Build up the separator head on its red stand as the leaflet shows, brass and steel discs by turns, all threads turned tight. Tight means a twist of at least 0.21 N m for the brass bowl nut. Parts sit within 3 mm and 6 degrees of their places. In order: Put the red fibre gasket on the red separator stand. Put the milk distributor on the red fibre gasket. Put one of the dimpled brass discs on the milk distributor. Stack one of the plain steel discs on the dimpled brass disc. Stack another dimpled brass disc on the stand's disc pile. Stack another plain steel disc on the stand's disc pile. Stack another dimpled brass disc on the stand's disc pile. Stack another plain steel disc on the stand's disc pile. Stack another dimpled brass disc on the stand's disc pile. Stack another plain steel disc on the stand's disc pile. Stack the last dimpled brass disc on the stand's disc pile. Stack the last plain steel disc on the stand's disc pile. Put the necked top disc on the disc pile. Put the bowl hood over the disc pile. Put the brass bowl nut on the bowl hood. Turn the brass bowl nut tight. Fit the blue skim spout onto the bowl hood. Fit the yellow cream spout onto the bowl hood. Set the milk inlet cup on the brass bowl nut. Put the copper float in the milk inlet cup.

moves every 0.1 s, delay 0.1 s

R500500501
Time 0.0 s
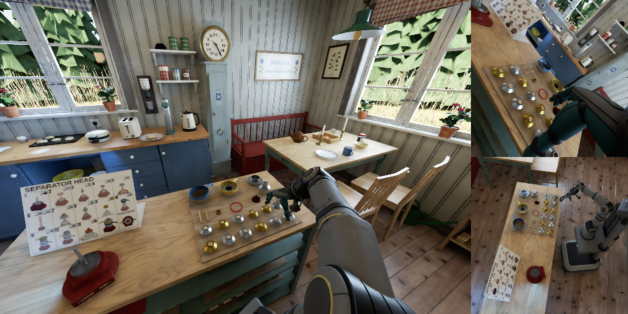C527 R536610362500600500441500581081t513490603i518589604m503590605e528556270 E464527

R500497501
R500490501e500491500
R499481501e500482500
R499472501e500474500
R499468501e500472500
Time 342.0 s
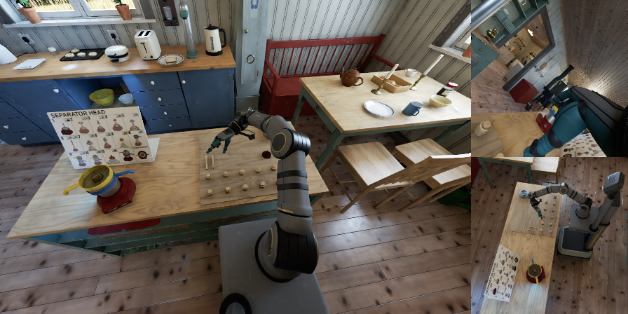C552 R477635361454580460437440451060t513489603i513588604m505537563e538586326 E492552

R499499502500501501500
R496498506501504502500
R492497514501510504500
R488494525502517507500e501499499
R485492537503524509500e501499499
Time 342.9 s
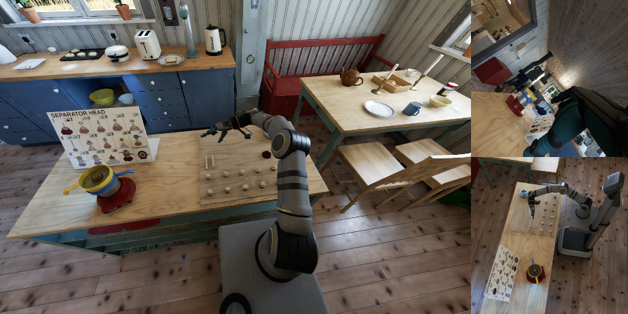C552 R470630381433573487431432476061t513489603i513589604m505537563e538586326 E492552

R524481600500557512500e503497498
R544484605497562511500e504497498
R565488605494565510500e504496498
R586495598489567509500e503495498
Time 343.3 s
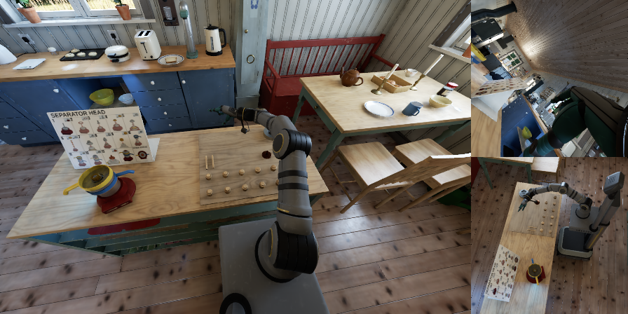C552 R477625414429564530439423518061t513489603i513589604m505537563e539586326 E492552

R604502586485567509500e504495498
R615512568480565510500e504495497
R619520548476562511500e505496498
R616528528473558513500
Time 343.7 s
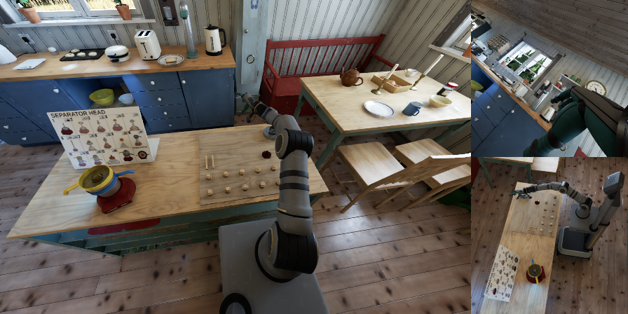C552 R510626442457566562477426563061t513489603i513589604m505537563e540585325 E492552

R607533509471553515500
R594535494470546517500
R577535483471540519500
R561532476473533520500e500497499
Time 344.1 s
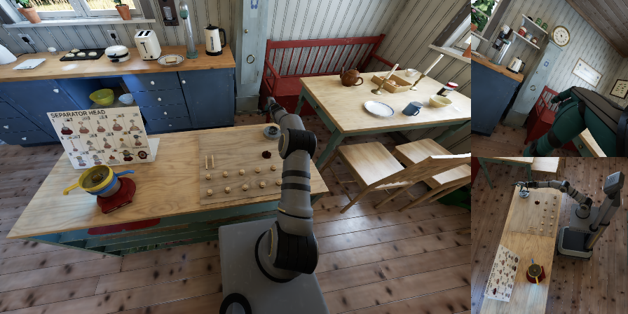C552 R544636445479580556531451582061t513489603i513589604m505537563e542584325 E492552

R544528474476527520500e498497499
R529523474479521519500
R518518477482516517500
R511514481486512514500
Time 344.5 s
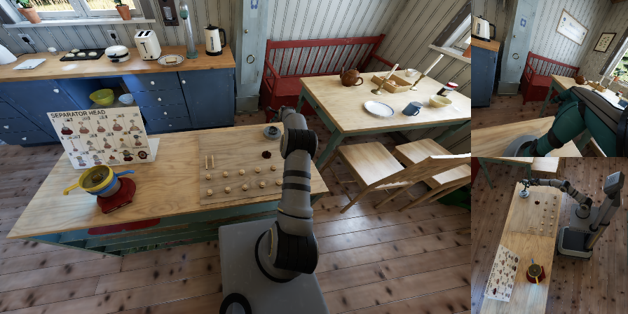C552 R560643441474588540562483576061t513489603i513589604m505537563e544580328 E492552

R506509486490509511500
R504505491494505507500e499500500
R502502495
hold
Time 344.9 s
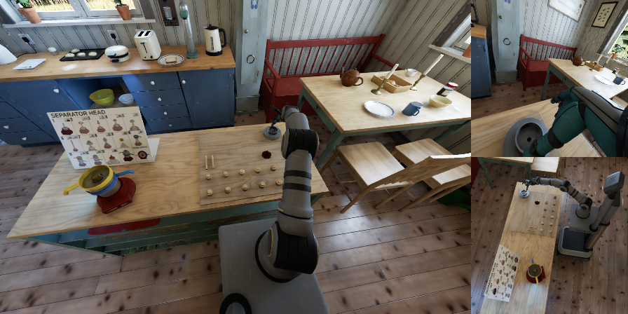C552 R562646436468588534570498571061t513489603i513589604m505537563e544580328 E492552

hold
hold
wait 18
R498510502t500504502i499497501
R496520504
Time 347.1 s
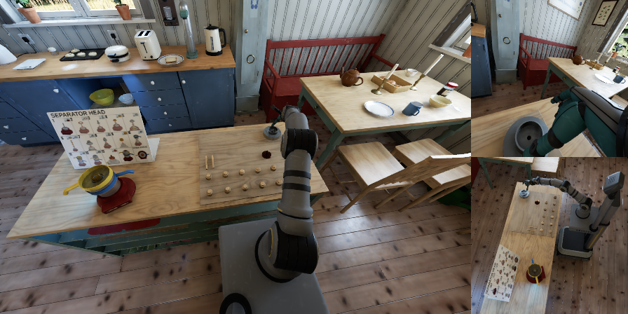C552 R560649432467588533571500571060t513489603i513588604m505537563e542583324 E492552

R494531506t500503501
R494535507
R494536507
R494536506
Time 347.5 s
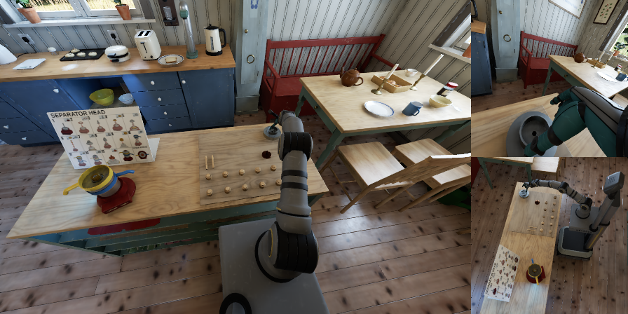C552 R559658433467588533571500571055t513493604i512586605m505537563e542588326 E492552

R495533504
R497529502
R499518501500501500500
R500510501
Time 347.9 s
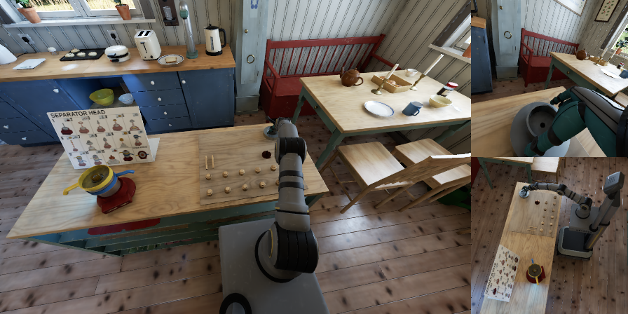C552 R557669435467588533571500571055t513493604i512586605m505537563e541596329 E492552

hold
R500500500
hold
hold
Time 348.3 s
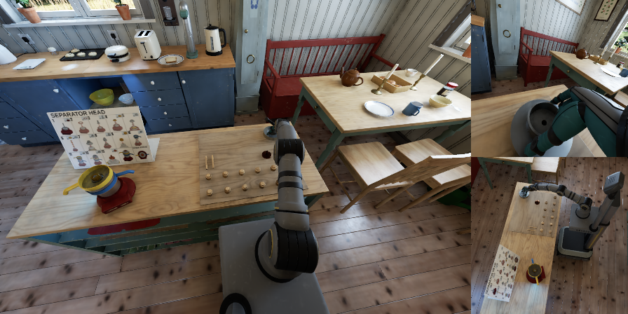C552 R557671435467588533571500570055t513493604i512586605m505537563e541598329 E492552

Rt500506500i500495500
hold
Rt500505500i500496500
Rt500505500i500495500
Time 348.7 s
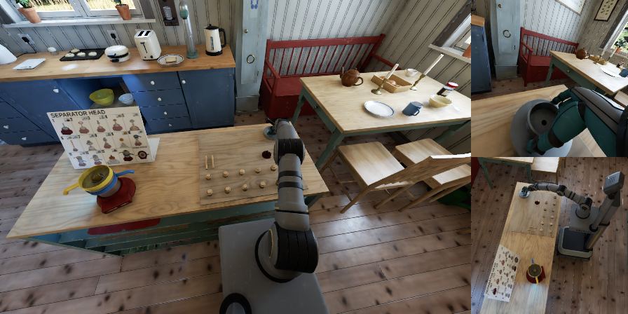C552 R557670435467588533571500570045t513500604i512579605m505537563e541598329 E492552

Rt500506500i500495500
Rt500506500i500495500
Rt500505500i501500500
Ri500495500m500500499
Rt500509500i500489500m500500497
Rt501513500i501484500
Rt501514500i501486500m500500497
Rt501516500i501485500m500500497
hold
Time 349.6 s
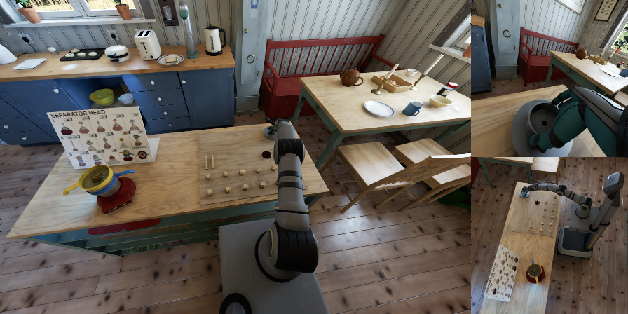C552 R557670435467588533571500570039t513504604i513574605m505537559e541598329 E492552

Rm500500497
hold
hold
R498494498500499500500m500500498
R493489495500497500500
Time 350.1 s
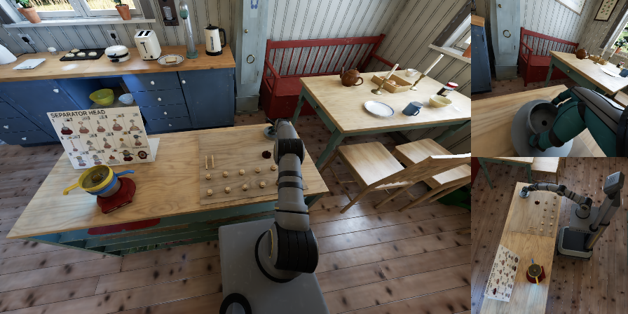C552 R557670435467588533571500570038t513505605i513574605m505537556e541598329 E492552

R481482488500495500500
R469480480500492500500m500501498
R455478472500489501500
R447477466500487501500
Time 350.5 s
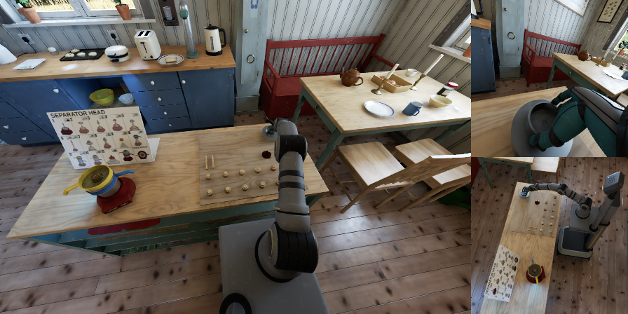C552 R552666432466588532568500573038t513505605i513574605m505537554e540591327 E492552

R442477463500485500500
R439478462500485500500
R438480462499484500500
R438481462499485500500
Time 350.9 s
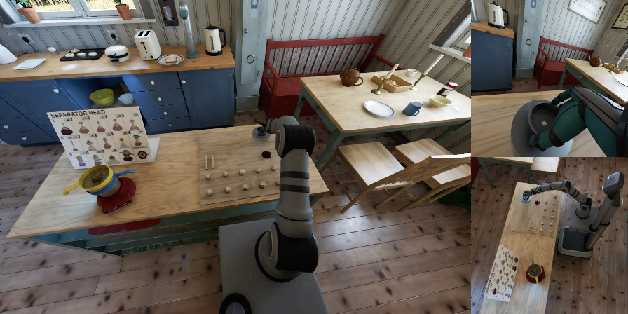C552 R535659421461588527556499583039t513505605i513574605m505538552e537576320 E492552

R439481461499485500500
R439481461499485500500
R438481461499485501500
R438482461499485501500
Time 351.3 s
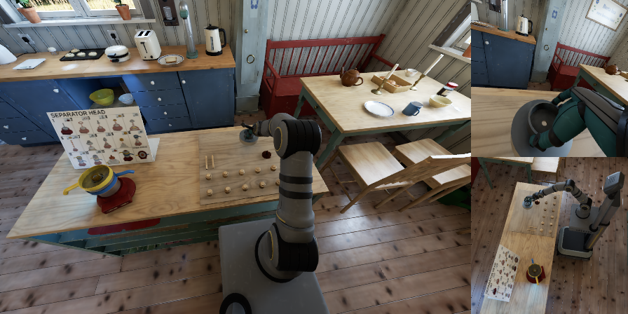C552 R515653408458588520542500591039t513505605i513574605m505538552e533566312 E492552

R438482462500485501500
R438482462500485500500
R439482462500485500500
R439482462499485500500
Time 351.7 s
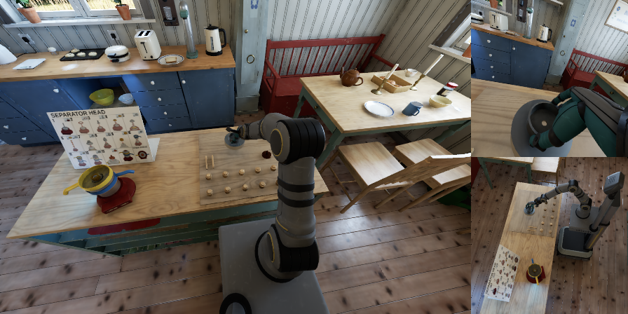C552 R495648396455588513526500596039t513505605i513574605m505538552e529559305 E492552

R439483461499485500500
R439483461499485500500
R439483461500485500500
R439483462500485501500
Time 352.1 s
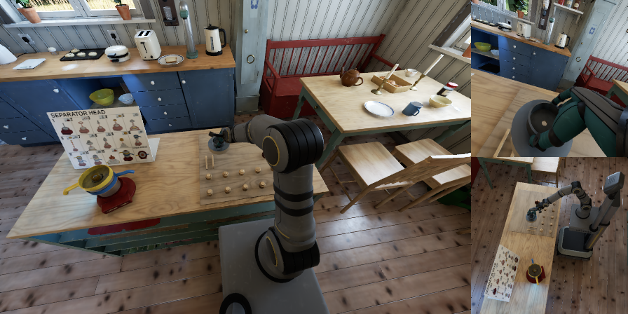C552 R475642383454588504510500600039t513505605i513574605m505538552e523555298 E492552

R438483462500485501500
R438483462500485501500
R438483462500485500500
R439483462500485500500
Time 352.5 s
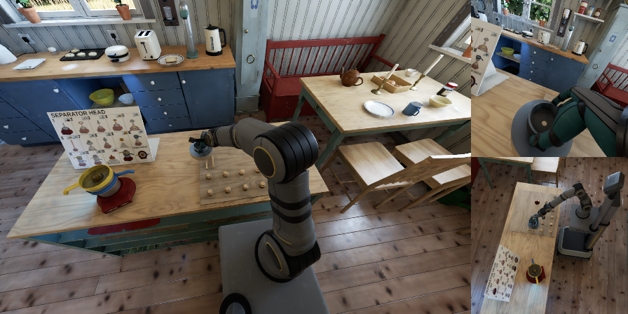C552 R455637370453588497493500600039t513505605i513574605m505538552e518554292 E492552

R439483462500485500500
R439484461500485500500
R438484461500485501500
R439484462500486501500
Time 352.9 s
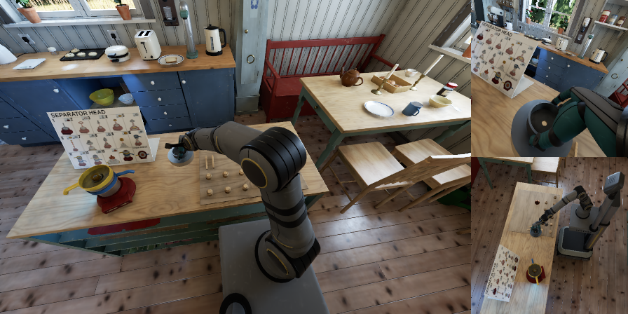C552 R435632358455588489477500597039t513505605i513574605m505538552e513554289 E492552

R445485466499487501500
R454487471500489500500
R470491481500492500500
R485495490
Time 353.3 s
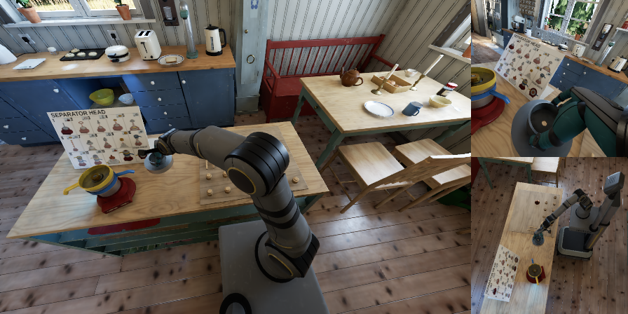C552 R416627346457588482462500593039t513505605i513574605m505538552e507556288 E492552

hold
hold
hold
hold
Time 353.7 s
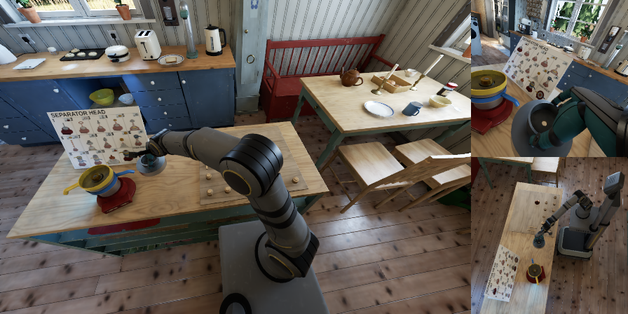C552 R412626343457588481459500591039t513505605i513574605m505538552e505557288 E492552

hold
hold
hold
R502499501
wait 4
B500507500
B499519500
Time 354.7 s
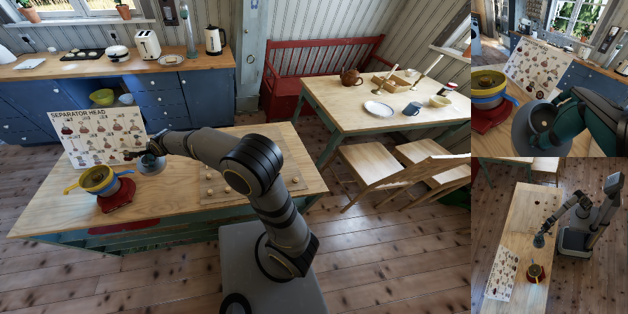C552 R412626344457588481459500591039t513505605i513574605m505538552e505557288 E492552

B499534500
B499546500
B499556500
B498563500
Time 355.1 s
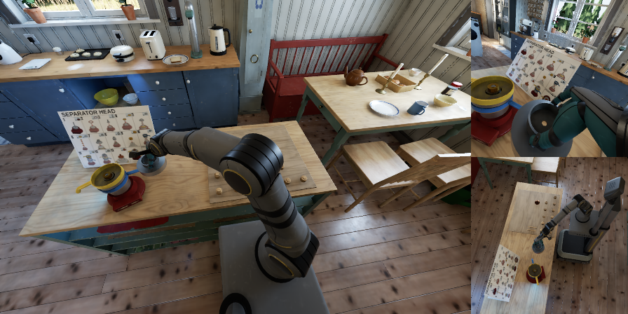C552 R410626347457588481459500591039t513505605i513574605m505538552e506556292 E492552

B498568500
B498568500
B498564500
B499557500
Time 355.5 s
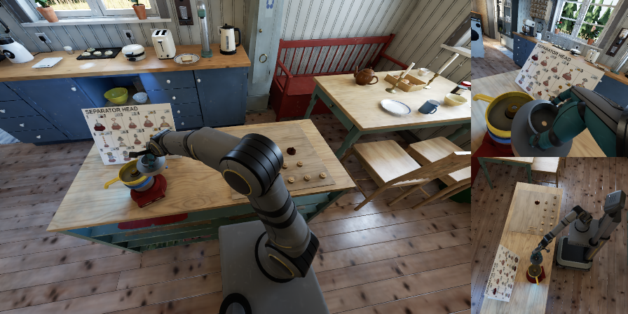C552 R408626347457588481460500591039t513505605i513574605m505538552e505556292 E492552

B499548500
B499536500
B499522500
hold
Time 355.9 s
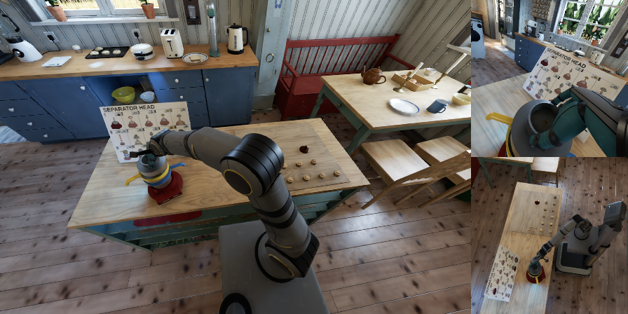C552 R412623344457588481459500591039t513505605i513574605m505538552e507553288 E492552

hold
hold
hold
hold
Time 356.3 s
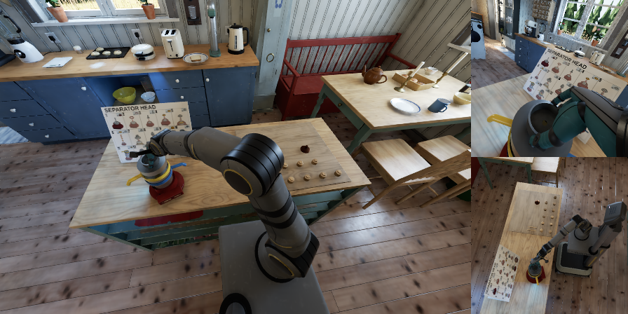C552 R413623344457588481459500591039t513505605i513574605m505538552e506553288 E492552

hold
hold
R500504501
R499508502
R499508502
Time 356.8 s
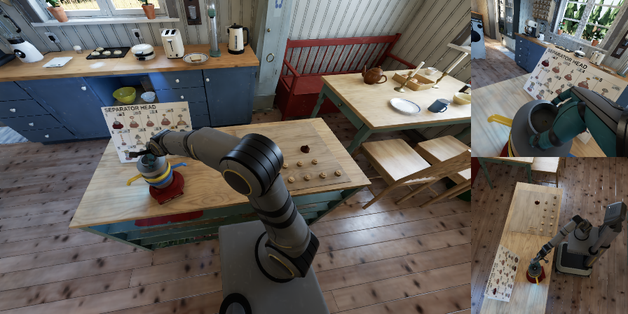C552 R413623344457588481459500591039t513505605i513574605m505538552e506553288 E492552

hold
hold
hold
R501503500
R500506501
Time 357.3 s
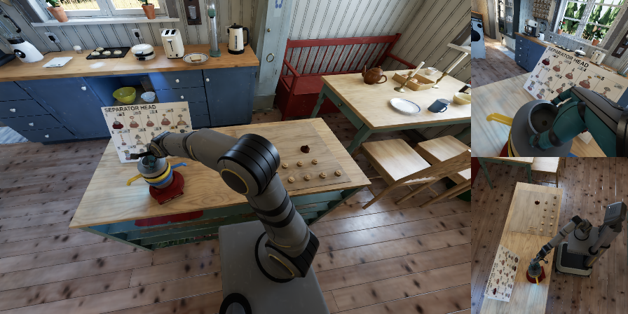C552 R412625344457588481459500591039t513505605i513574605m505538552e505554289 E492552

R500508501
R500507501
R501507500
R501508500
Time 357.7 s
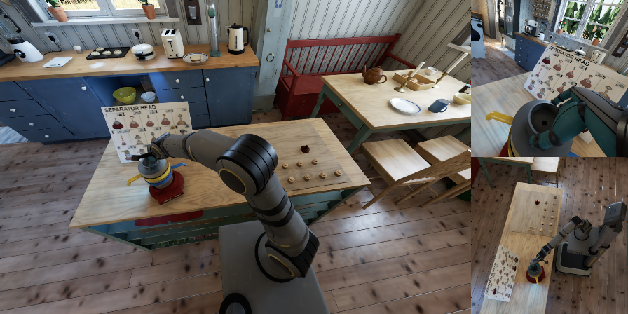C552 R412628344457588481459500591039t513505605i513574605m505538552e504555290 E492552

R501509500
R500510500
R500509500
R500506501
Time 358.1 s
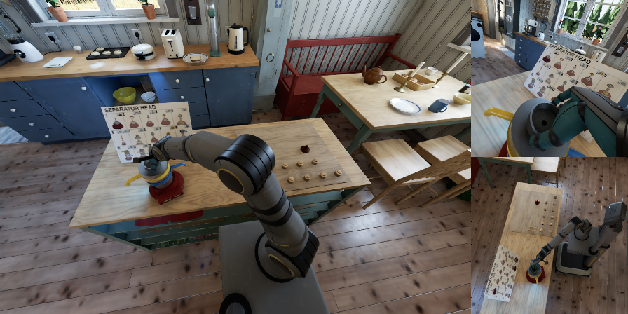C552 R412631344457588481459500591039t513505605i513574605m505538552e503556290 E492552

R501503501
hold
hold
hold
